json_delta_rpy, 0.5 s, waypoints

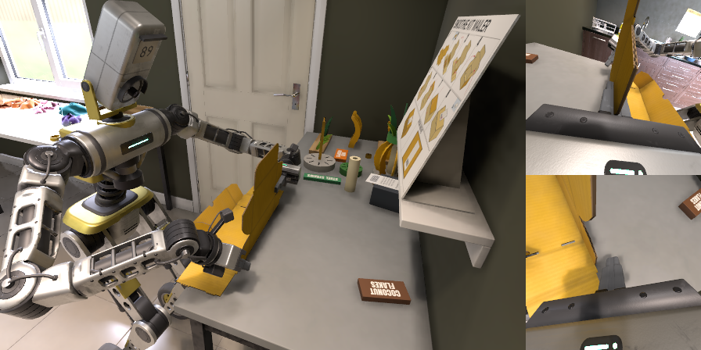R 523 -98 867, 33 61 -73, 94 -14 31, 0. L 474 183 929, 11 -99 -9, -99 -12 5, 2. Base. Camera 795 -565 1407, -39 79 -47, 89 45 2

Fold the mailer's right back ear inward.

{"right": {"position": {"x": -57.0, "y": 33.8, "z": -18.0}, "rotation": {"roll": 0.0, "pitch": 0.0, "yaw": -0.1}}, "left": {"position": {"x": -0.1, "y": -0.1, "z": -1.9}, "rotation": {"roll": 0.1, "pitch": 0.1, "yaw": 0.0}, "grip": 0.00}, "base": {"forward": -0.1, "left": 0.0, "turn_left": 0.0}}
